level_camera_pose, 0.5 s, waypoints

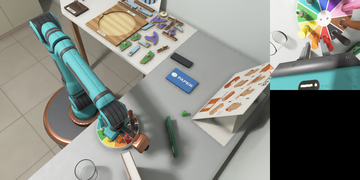R -83 898 334, 0 100 0, 62 0 79, 34. Base. Camera 1027, -1 84 54, 100 1 0
R479725333500600500562500579034 B500500500

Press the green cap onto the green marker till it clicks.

R487711337500600501562499579034
